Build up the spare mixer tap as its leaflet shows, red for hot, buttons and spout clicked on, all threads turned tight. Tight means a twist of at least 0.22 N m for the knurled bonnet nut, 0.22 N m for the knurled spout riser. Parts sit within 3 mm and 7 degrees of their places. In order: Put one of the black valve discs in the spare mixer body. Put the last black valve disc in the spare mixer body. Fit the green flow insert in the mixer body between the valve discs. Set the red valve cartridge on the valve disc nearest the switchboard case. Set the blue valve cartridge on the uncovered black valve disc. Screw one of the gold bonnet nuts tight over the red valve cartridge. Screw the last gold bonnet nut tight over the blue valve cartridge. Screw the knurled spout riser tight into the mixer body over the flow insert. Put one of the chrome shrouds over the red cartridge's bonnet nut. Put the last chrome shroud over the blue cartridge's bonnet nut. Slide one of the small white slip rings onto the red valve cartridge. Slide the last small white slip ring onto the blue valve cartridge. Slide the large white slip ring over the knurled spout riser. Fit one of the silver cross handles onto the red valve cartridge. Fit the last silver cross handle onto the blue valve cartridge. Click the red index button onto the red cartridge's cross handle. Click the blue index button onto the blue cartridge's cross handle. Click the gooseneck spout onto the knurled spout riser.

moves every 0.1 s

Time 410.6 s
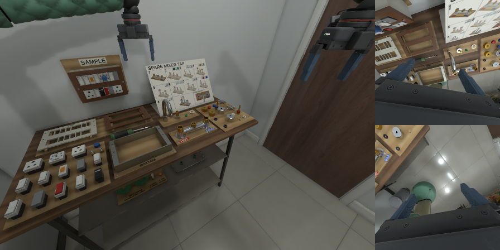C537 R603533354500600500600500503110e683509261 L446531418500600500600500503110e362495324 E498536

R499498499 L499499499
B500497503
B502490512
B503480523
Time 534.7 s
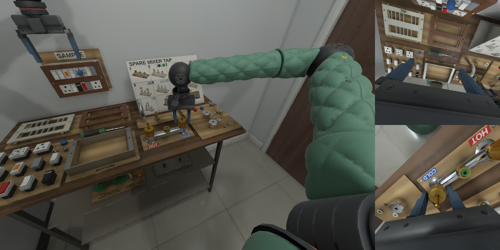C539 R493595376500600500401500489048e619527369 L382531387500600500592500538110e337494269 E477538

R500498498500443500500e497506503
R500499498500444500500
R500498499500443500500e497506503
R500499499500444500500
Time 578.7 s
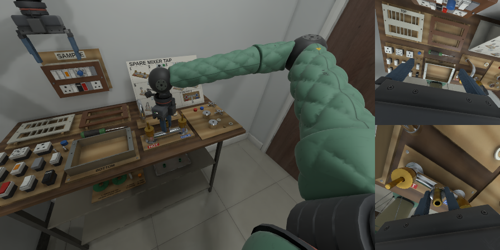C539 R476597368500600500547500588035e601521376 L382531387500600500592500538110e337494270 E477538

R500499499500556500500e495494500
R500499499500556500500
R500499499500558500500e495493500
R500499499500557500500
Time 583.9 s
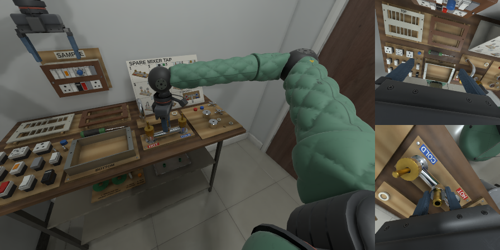C539 R476597368500600500490500401035e602533378 L382530387500600500592500538110e337494269 E477538

hold
hold
R500499499500512500500
R500499499500534500500e497500502
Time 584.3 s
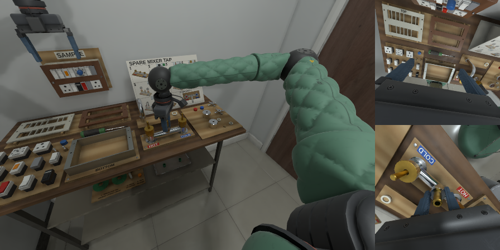C539 R476597368500600500478500403035e602533378 L382530387500600500592500538110e337494269 E477538

R500499499500550500500
R500499499500556500500e497497501
R500499499500556500500
R500499499500556500500e497495500
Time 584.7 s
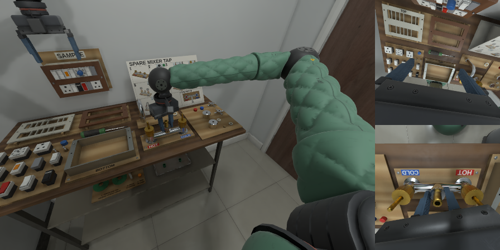C539 R476597368500600500414500449035e602531378 L382531387500600500592500538110e337494270 E477538

R500499499500556500500
R500499499501556500500e496496501
R500499499501556500500
R500499499500557500500e496496501
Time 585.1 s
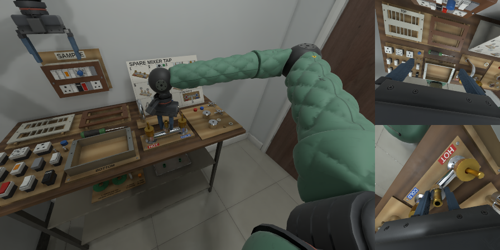C539 R476597368500600500404500527035e601529378 L382531387500600500592500538110e337494270 E477538

R500499499500556500500
R500499499500557500500e496494500
R500499499500557500500
R500499499500557500500e496494500
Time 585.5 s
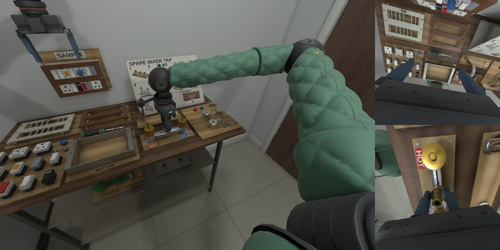C539 R476597368500600500455500589035e601525377 L382530387500600500592500538110e337494270 E477538

R500499499500556500500
R500499499500556500500
R500499499500556500500e495496501
R500499499500556500500
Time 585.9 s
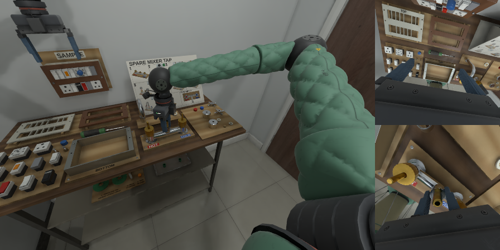C539 R476597368500600500534500594035e601523376 L382530387500600500592500538110e337494269 E477538

R500499499500557500500e495493500
R501499499500557500500
R501498498500558500500
R500498498500559500500e495495501
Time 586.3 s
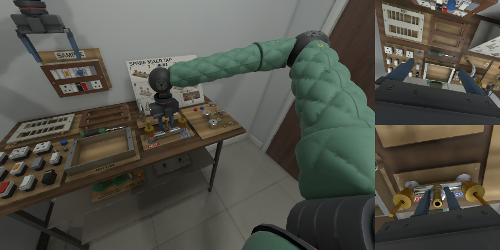C539 R476597368500600500592500540036e601520376 L382530387500600500592500538110e337494269 E477538

R500498499500557500500
R500498499500558500500e494493500
R500498499500557500500
R500498499500557500500e494491499
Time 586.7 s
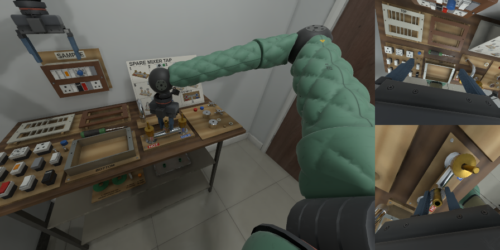C539 R476597368500600500591500459036e600516375 L382530387500600500592500538110e337494269 E477538

R500499499500557500500
R500498499501557500500
R501498499500547499500e494495501
R501498499500523500500
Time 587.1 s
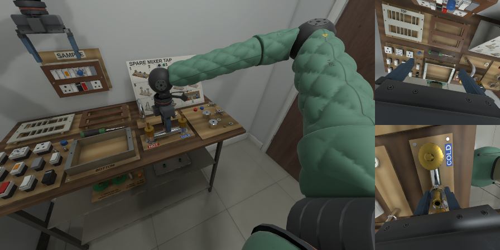C539 R476598368500600500545500411036e599512374 L382530387500600500592500538110e337494269 E477538

hold
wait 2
R501499499500501500510
hold
hold
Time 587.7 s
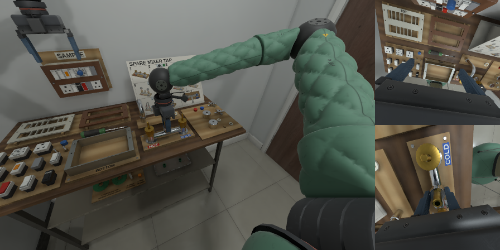C539 R476598368500600500543500410044e599512374 L382531387500600500592500538110e337494269 E477538

hold
R500495499500498500500
R500489499500493500500
R503478500500483500500
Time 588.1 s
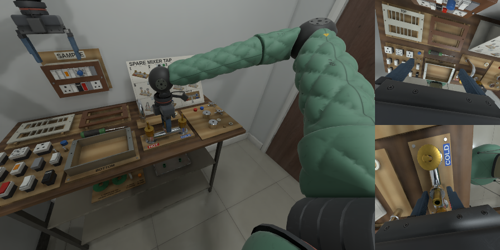C539 R476596368500600500547500411046e600512374 L382531387500600500592500538110e337494269 E477538

R508466502500471500500e509496495
R520461506501462500516e521497490
R534464510500457500500e534504486
R545474515500457500500
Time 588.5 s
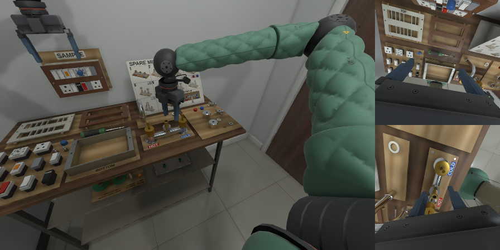C539 R485582371500600500584500445061e610510369 L382530387500600500592500538110e337494269 E477538

R551484518500461500500
R554493518500465499500
R554498518500468499500e544521478
R553502518500468499500
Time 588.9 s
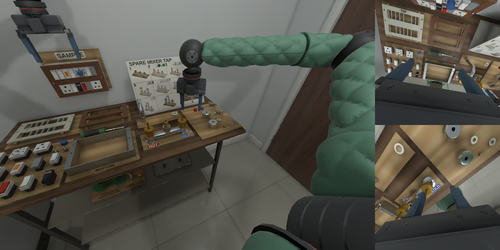C539 R506578379499600500600500495062e631519359 L382530387500600500592500538110e337494269 E477538

R551506517500466500500
R548515516500469500500
R544524515500477499500
R533528511501487499500e519518486
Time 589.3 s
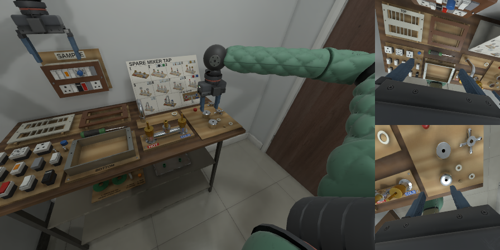C539 R527585386499600500593501536062e648531348 L382530387500600500592500538110e337494270 E477538

R518527505
R507521501
R502514499
R500507499500500500500
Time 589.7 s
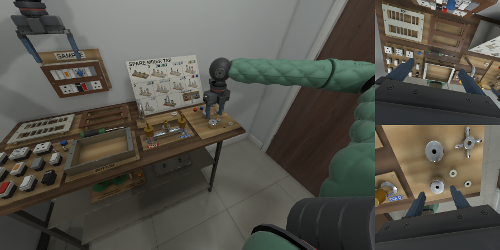C539 R532594388500600500592500540062e651535345 L382531387500600500592500538110e336494270 E477538

R499503499
hold
hold
hold
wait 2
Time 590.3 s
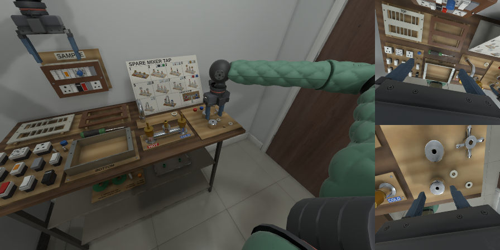C539 R532596388500600500592500540062e651536345 L382530387500600500592500538110e337494270 E477538

hold
R499498498
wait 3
R500511498
R500523498
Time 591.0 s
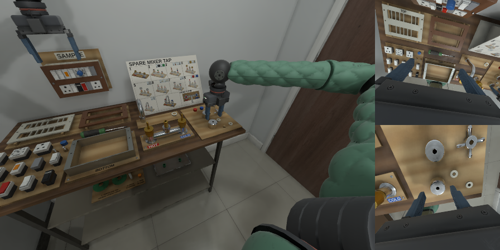C539 R532597388500600500592500540062e651536345 L382530387500600500592500538110e337494270 E477538

R500525498
R500517499
R500510499
R499506499
